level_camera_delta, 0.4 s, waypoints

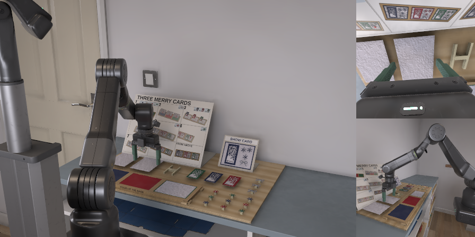R -152 715 1669, 0 100 0, 89 0 -45, 109. Base. Camera 756, 0 30 95, 100 2 0

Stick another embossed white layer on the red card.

R501511501500500500500 B500500500
